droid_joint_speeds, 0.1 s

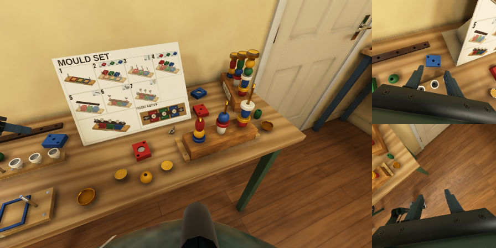R joints 114 83 -87 89 -89 102 6, 423 -522 301, 25 0 -97, 0 -100 0, 51. L joints 58 100 -69 105 -86 43 -3, 436 515 138, 57 -7 -82, -13 -99 0, 51. Torso joints 420. Base. Camera 111 4 501, 71 4 -70, 5 -100 0

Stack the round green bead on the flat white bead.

[0.00, 0.00, 0.00, 0.00, 0.00, 0.00, 0.00, 0.53, -0.07, 0.01, -0.18, -0.68, 0.60, -0.10, -0.89, 0.54, 0.000, 0.000, 0.000, 0.00]
